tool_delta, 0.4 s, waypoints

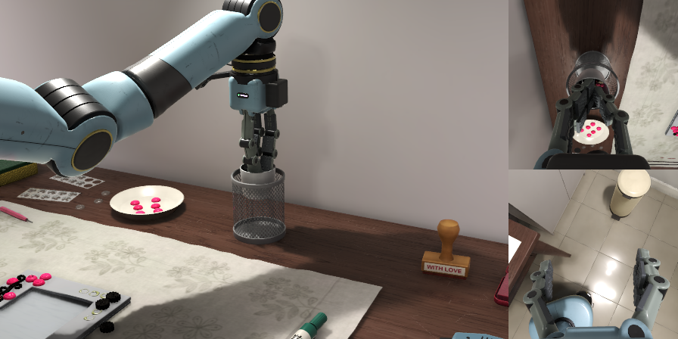R 160 331 53, 55 84 -4, -2 -4 -100, 104. L -7 390 1040, 0 100 0, -48 0 -88, 0. Camera 1248, -1 35 94, 100 3 0

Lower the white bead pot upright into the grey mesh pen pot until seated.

R500500500 L500500492500500500501
